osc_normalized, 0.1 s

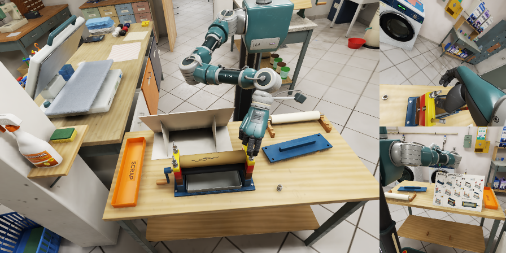R 664 -123 1087, 5 -3 -100, 90 -42 5, 35, tips 15 22 124, 23 71 125, 7 72 125, -10 40 66, -21 39 59. Base. Camera 1090 -277 1630, -70 -10 -71, -4 99 -10

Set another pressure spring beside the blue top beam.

[0.001, -0.002, -0.030, 0.000, 0.000, 0.000, 0.28, 0.000, 0.000, 0.000, 0.000, 0.000, 0.000, 0.000, 0.000, 0.000, 0.000, 0.000, 0.000, 0.000, 0.000, 0.000, 0.000, 0.000, 0.000]
